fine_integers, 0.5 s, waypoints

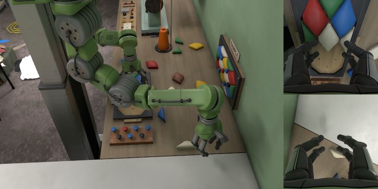R 503 -376 870, 10 -3 -99, -87 -49 -7, 34, tips 18 -25 147, 18 25 147, -18 25 147, -18 -25 147. L 212 52 841, 2 -2 -100, 100 6 2, 68, tips 18 42 147, 18 -42 147, -18 -42 147, -18 41 146. Base. Camera 301 -971 1704, -4 73 -68, 100 0 -6
50268,-37588,86992,-26918,15757,-1567,3438,1844,-2524,14663,1842,2514,14679,-1842,2479,14655,-1842,-2515,14685,21168,5185,84144,21401,22628,24,6812,1842,4215,14703,1842,-4198,14704,-1842,-4191,14679,-1842,4150,14638,0,0,0

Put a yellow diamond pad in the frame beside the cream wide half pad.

50280,-37604,86977,-26914,15755,-1564,3497,1844,-2551,14658,1842,2564,14673,-1842,2425,14667,-1842,-2544,14692,29192,5763,85646,14018,27136,1045,9985,1842,5815,14703,1842,-5798,14704,-1842,-5791,14679,-1842,5750,14738,7,4,0
